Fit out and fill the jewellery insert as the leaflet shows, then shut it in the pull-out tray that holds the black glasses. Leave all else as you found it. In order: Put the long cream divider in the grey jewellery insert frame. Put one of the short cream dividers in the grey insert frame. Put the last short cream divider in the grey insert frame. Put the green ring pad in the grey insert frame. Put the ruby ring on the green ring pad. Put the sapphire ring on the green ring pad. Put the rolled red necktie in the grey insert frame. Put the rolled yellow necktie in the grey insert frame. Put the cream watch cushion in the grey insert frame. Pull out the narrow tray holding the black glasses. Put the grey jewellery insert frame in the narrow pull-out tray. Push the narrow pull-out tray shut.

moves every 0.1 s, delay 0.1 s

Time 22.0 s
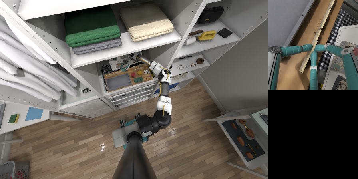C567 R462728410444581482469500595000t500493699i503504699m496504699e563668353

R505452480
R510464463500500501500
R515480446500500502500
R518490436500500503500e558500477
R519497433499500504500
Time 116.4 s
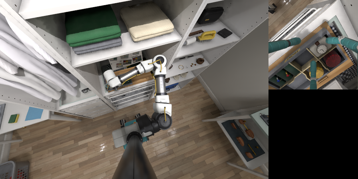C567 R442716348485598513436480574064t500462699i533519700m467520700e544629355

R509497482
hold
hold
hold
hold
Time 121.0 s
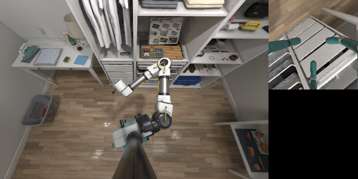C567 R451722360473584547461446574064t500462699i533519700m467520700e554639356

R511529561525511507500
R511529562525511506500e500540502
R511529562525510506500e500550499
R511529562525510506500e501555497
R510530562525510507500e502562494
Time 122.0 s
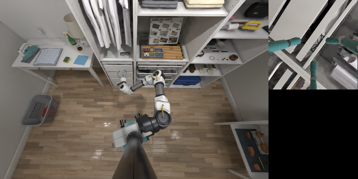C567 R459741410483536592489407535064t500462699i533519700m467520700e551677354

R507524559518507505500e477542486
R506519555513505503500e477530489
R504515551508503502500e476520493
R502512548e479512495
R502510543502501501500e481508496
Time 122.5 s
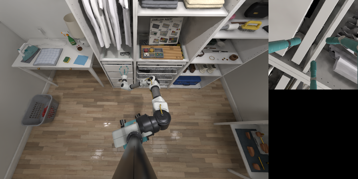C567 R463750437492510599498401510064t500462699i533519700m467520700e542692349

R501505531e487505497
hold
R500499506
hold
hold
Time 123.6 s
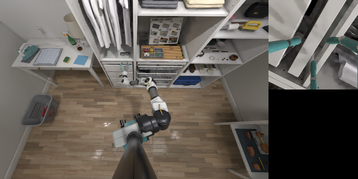C567 R464753453493508599500400508064t500462699i533519700m467520700e535695348

R501499515
R500498510
hold
hold
Rt500502500i497498500m502498500
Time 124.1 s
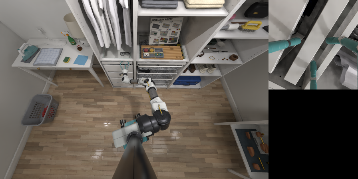C567 R464753459493509599500400509064t500462699i533519700m467520700e534697347

Rt500508500i493496500m507495500
Rt500511501i489494500m510494500
Rt500511500i489494500m511494500
Rt500500499i499499500m501500500
Rt500515495i482489493m518489493
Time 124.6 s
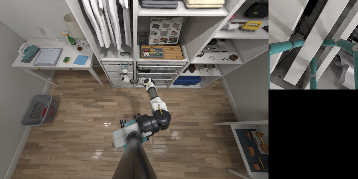C567 R464753459492509599500400509045t500470700i524515700m476515700e534696347

Rt500531488i464478482m536478482
Rt500543483i452471473m548471473
Ri464473478m536473478
Rt500546482i468472480m532472480
hold
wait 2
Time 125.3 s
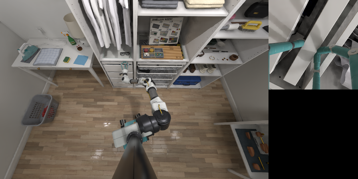C567 R464753459492509599500400509023t500472698i504512694m496512693e534696347

R499498489
R499498478
R499498460500498500500e521497503
R499498444500496500500e529496503
R499498432500495500500e533496502
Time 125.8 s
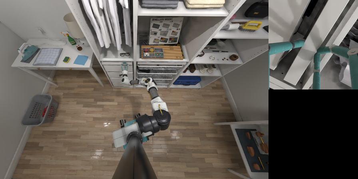C567 R464753452492509599500400509023t500472698i504512694m496512694e537696346

R499498428500494500500e532499500
R499498427500494500500e528501498
R499498426500494500500e525503497
R499498426500494500500i469471478e521504496
R499498426500494500500e518507495
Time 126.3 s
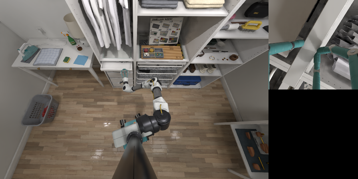C567 R463753425484509598499400509023t500472698i503513694m496513694e548696347

R499498426500494500500e515509494
R498498426500494499500e512511493
R498499426500494499500e514517488
R498498426500494500500e515523484
R498498426500494500500e517529479
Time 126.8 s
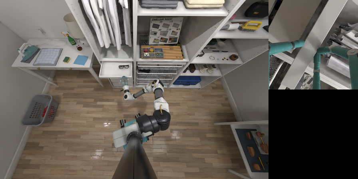C567 R463753397477509597498400508023t500472698i503513694m496513694e554699345

R498498426500494500500e517532475
R498498428500494500500e518535471
R498498431500494500500e514532472
R498498441e512529474
R498498452500496500500e510524477
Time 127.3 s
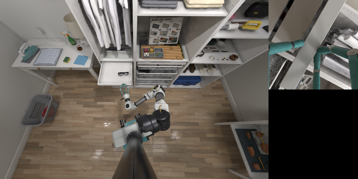C567 R463753370470509595497400508023t500471698i503512694m496512694e559712336

R498498469e508517483
hold
hold
hold
hold
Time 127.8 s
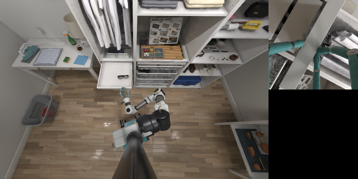C567 R463753361468509594497400508023t500471698i503512694m496512694e562719329

Rt500540485i474477483m527478484
Rt500524494i486482492m516485493
Rt500487502i528506507m475509507
Rt500439499i567533504m438531505
R498499499t500420491i597550490m407548492
Rt500428484i574540483m428536486
Rt500461484i542521482m458519484
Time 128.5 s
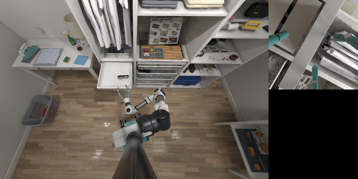C567 R462752361467509594497400508106t500432701i547531702m455531702e562719330

Rm482508490
hold
Ri502500499
R500496497499500499500t500503501i498498501m502498501
R504481490491500493500t500510505i492495505m508495506
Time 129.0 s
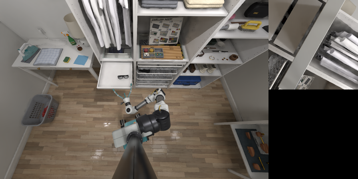C567 R462753361467509594497400508175t500377683i607562682m393562682e562718330

R510464485483499487500t500513508i489494508m511493508e518481510
R518450495477497481500t500512508i490494508m509495507e530465519
R525444510475495478500t500506504m506497504e539449525
R529443525475493477500t500504502i495497504m504498503e546436527
R530446530476492478500t500505502i494496503m506497503e546430524
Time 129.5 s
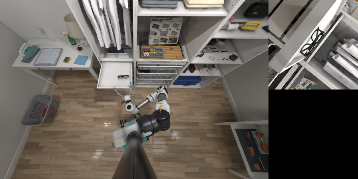C567 R467742360469533589480406528175t500392692i595555691m405555691e569710335

R526457524481492482500t500515505i481489507m519489507
R518470516486493487500t500499500i498499501m501499501e531467503
R513481511490495491500t500507502i488494505m511494504e524510482
R510485510493496494500t500494500i508505499m493504499e515546465
R513487511494497494500t500495499i507504497m493504498e506567453
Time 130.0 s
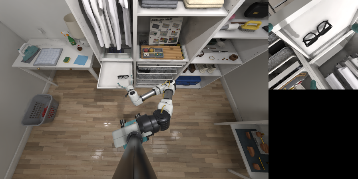C567 R477729368472561574456423547175t500398695i585549696m415549696e582693339

R515488512495498494500t500492497e497565454
R522489516494497493500e497551459
R532487525491495491500i502501499e510519476
R544486534489492489500
R554487541488489488500
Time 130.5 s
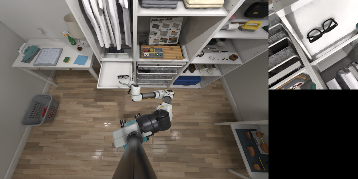C567 R482725372474569567448431551175t500394693i592553694m408553694e583714325

R559490542488488488500
R561491543487487489500
R561492542487487490500
R561492543487487491500
R561493543487487491500
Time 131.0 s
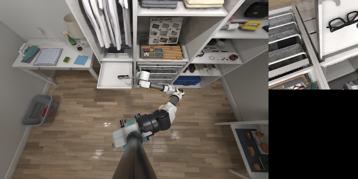C567 R506723389477584549429451551175t500393693i592553693m408553694e600697324

R561493543488487490500
R560493543488487490500
R560494543488487490500
R560494543487487490500
R561495543487487490500
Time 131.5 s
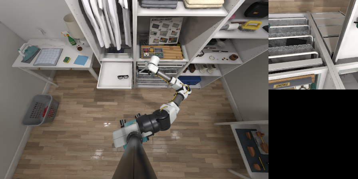C567 R530722406482594530415470544175t500393693i592553693m408553694e606684326

R560495543487486490500
R560496543488486489500
R560496543488487489500
R559496542488487489500
R552496537490488490500
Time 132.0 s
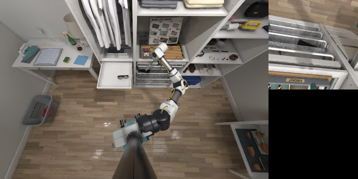C567 R554721422491599510406488531175t500393693i592553693m408553694e597678335

R535496524493492492500
R519497511
hold
hold
hold
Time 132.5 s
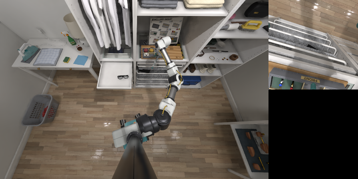C567 R568721431499600499402499521175t500393693i592553693m408553694e586672343

hold
B500499501
B502492504
B506481509
B509470514
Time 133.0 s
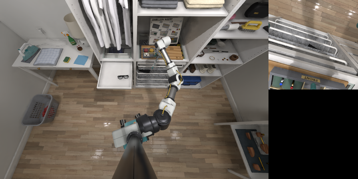C567 R569720432500600500402500521175t500393693i592553693m408553694e588672344

B512460518
B514452522
B517446525
B518443527
B519442528
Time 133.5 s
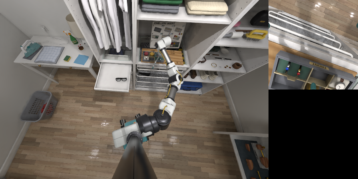C567 R571720432500600500402500522175t500393693i592553693m408553694e589672345

B519442528
B518444527
B516449525
B514456521
R496496496 B511464517
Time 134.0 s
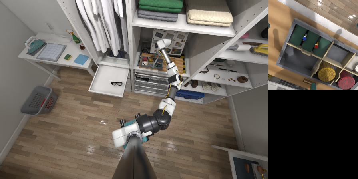C567 R569721431500600500402500522175t500393693i592553693m408553694e587672346

B508474513
B505485508
hold
hold
hold
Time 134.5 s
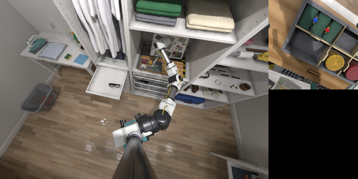C567 R566721430500600500402500522175t500393693i592553693m408553694e583672342

hold
hold
hold
hold
hold
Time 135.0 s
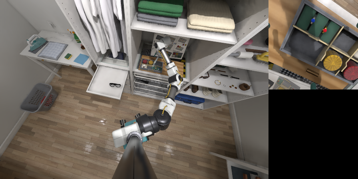C567 R569720431500600500402500521175t500393693i592553693m408553694e587672344

hold
hold
R497507495
R495516492
R494526491
R495530492
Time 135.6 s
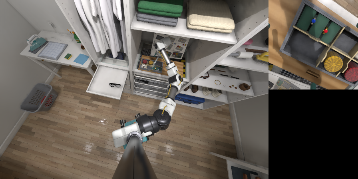C567 R568722430500600500402500522175t500393693i592553693m408553694e587673343

R497530495
R498526497
R499517498
R499509498
hold
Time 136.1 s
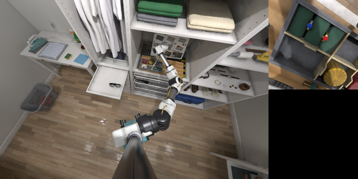C567 R567734429500600500402500522175t500393693i592553693m408553694e588678341

Rt500503502i498499502m504498503
Rt500508505i493496505m509495505
Rt500512506i489494506m512493505
Rt500512504i488493504m511493503
Rt500511501i490494502
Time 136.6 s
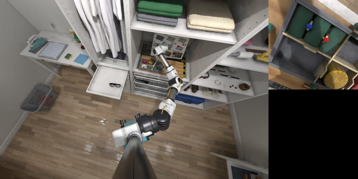C567 R567735429500600500402500522175t500401698i586550698m416549698e589679340

Rt500505500i499499501m501500501
Rt500505500
Rt500505501i490495503m511495503
Rt500520504i469483506m531483506
Rt500536504i447470504m553470504
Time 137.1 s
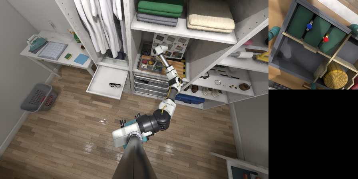C567 R567735429500600500402500522167t500415700i581545699m419546699e589679340

Rt500548502i431463500m570462500
Ri431465500m570465500
Rt500535502i437474502m563474502
Rt500522502i448483504m553482504
Rt500512502i460491505m540490505
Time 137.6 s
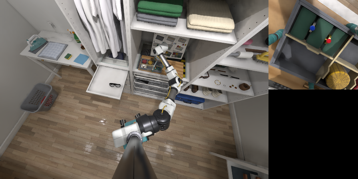C567 R567735429500600500402500522154t500426701i579539700m421539700e589679341

Rt500502501i471498505m529497505
Rt500496500i477501504m523500504
Rt500494500i479502504m521502504
Rt500500501i473499505m528499505
R498497498t500516502i465485505m536485505
R498493497t500532502i447474504m553474504
R499490497t500537500i435468501m566468501
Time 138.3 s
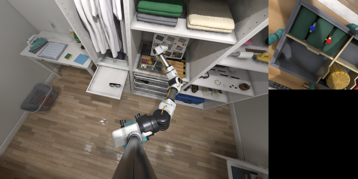C567 R567735429500600500402500522156t500425702i580540700m420540699e588679340

R499490497t500532501i440472502m561472502
Rt500524502i448477504m553477504
Rt500513502i458485505m542485505
Rt500504501i469492505m532491505
R499498498500500500500t500503501i471494505m529493505
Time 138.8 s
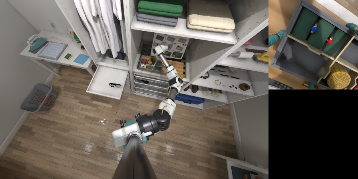C567 R567733428501600500402501522153t500428703i579538700m420539700e589678340

Rm530494505
Ri470495505
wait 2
R500493497t500510501i462491505m538490505
R499489496t500511501i460490505m540489505
R499483494i461491505m540490505
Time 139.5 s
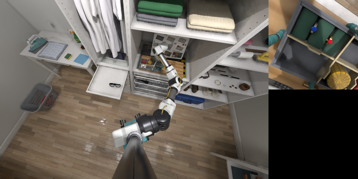C567 R567733428502600499402502521154t500427703i580539700m420539699e588678340

R498480493t500509501i462492505m538491505
R498482494t500507501i464493505m536493505
R498486495t500505501i466494505m535494505
R498492497500500502500t500504501i467495505m534494505
Rm533495505
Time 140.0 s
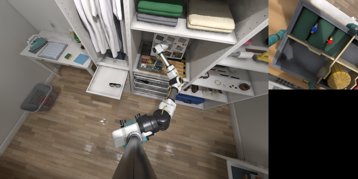C567 R567728427502600499402502521154t500428703i579540700m420540699e589677340

R499496498t500506501i465494505m536494505
R499496498501500502500t500510501i458490505m542490505
Rt500512501i455489505m545488505
Ri456490505m544490505
Rt500510501i458491505m543491505
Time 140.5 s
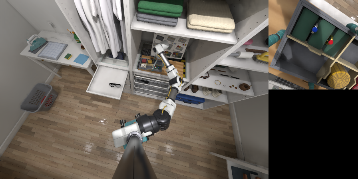C567 R567727427501600500402502522153t500428703i579540700m420540700e590677340

R499497496500500502500t500508501i460492505m540492505
R496496488501500504500t500506501i461493505m539493505
R492496478501500505500t500505501i462494505m538493505e521500486
R490495470501501506500i463494505m538494505e530496480
R489494467501501507500i461493505m539493505e531495479
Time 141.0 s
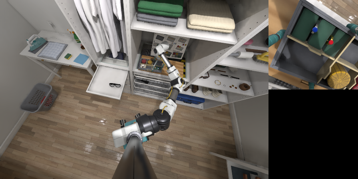C567 R565727423499600500402499522154t500428703i579540700m420540699e592677338

R491495474t500508501i458492505m542492505e522497484
Rt500509501i457491505m544491505e512498491
Ri456491505
R498497496
Rt500508501i457492505m544492505
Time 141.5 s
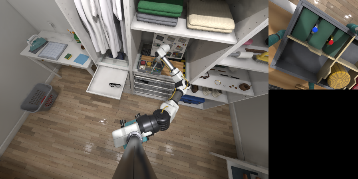C567 R562727416495600501403495522154t500428703i579540700m420540700e600676333

Rm543492505
R498496495t500507501i457493505
R492497481m543493505
R486497464t500506501
R481497450
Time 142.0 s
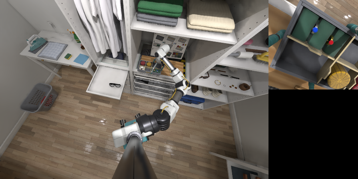C567 R562727415495600501403495522154t500428703i579540700m420540699e602676331

R478496443m544493505
R477497441500499502500t500507501i456492505m545492505
R476497441t500508501i454491505m546492505
R476497441m547492505
R474497443
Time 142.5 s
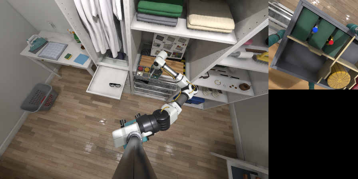C567 R553727393495600502403495522154t500428703i579540700m420540699e612674322

R470497451
R466498458i454492505
R461498469t500507501
R456499479
R449499491m547492505
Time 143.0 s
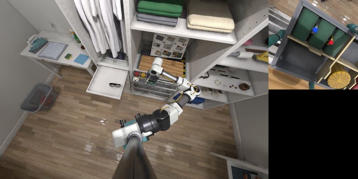C567 R541727376495600501403494522154t500428703i579540700m421540700e615673319

R443499501i453492505e464521532
R438499509500500502500e458514537
R436499514m548492505e455504539
R435499516e454498538
R434499517i452492505e453493536
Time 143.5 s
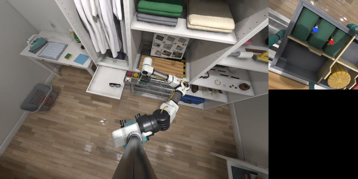C567 R519728378494600500403495522154t500428703i579540700m420541700e601680331

R434499517e451492534
R434499518t500506501m549492505e449495531
R435499518t500506500e445499528
R434499518i451492504e443502524
R434499517i450492504m550492504e441502521
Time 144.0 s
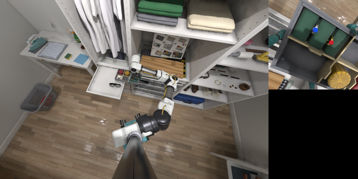C567 R494729385495600500403495522154t500428703i579541700m421541700e580679345

R434499517t500504501i453493505m548493505e440501518
R434499517t500501501i458495505m542495505e439498516
R434499517t500499500i464497505m537496505
R434499517t500501500i462496505m538496505
R435499517t500509501i453490505m547491505
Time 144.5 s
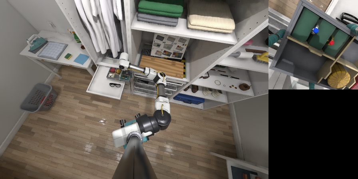C567 R469730392494600500403495522155t500427703i579541700m420541699e555679353

R439501516t500510501i452490505m548490505
R444504515t500513501i460482505m541482505
R452510513501500500500t500481496i494503499m507503500
R461514511m507503500
R475512506t500477496i494505499
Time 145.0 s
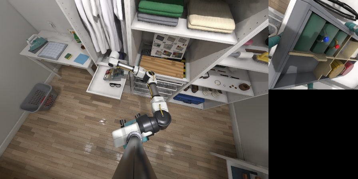C567 R447732399494600500403494522154t500427702i580537699m419538699e531676354

Rt500494499i490504501m511503501
Ri488503501m513503501
Rt500502500i487504502m514502502
Ri485502503m515500503
R500499498500500500500i484500504m516499503
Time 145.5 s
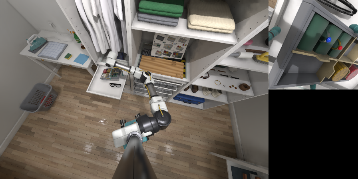C567 R442735401495600500403495522166t500415700i581545697m420545697e524676353

Ri482499504m517498503
Ri481497504m518497504
Ri480497504m519497504
R499497499i478496505m521496505
Ri477496505m522495505
R499500499i476495505m523495505
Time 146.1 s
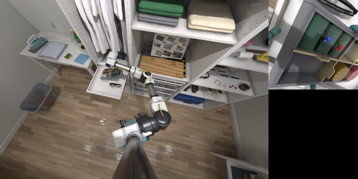C567 R443735400495600500402495522166t500415700i580546697m420545697e524676353

R498505499i475495505m525494505
R498510500501500499500i473494505m526494505
R497512500i472494505m527494505
R496513500500500498500i471494505m528494505
R497513500i469494505m530494505
